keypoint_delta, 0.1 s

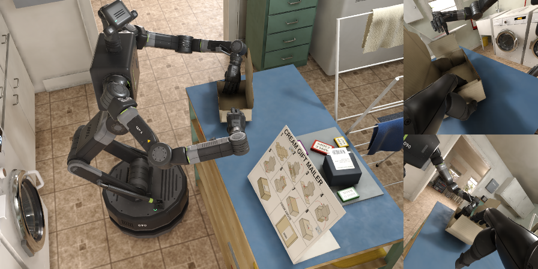R 75 1268 1235, -2 82 58, -3 -58 82, 96, tips 16 -11 123, 21 99 126, 4 102 125, -13 103 122, -28 97 106. L 63 1388 1608, -32 94 -9, -1 10 100, 9, tips 17 -39 121, 21 -62 125, 4 -63 124, -12 -65 121, -29 -65 109. Base. Camera 1412, -3 73 68, 100 4 0

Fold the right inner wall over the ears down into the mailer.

R502519520499490515500511485t499512501i500493499m500488500r500489500l500496501 L502510502491497494491497503t500500500i500500500m500500500r500500500l501500500 B500500500
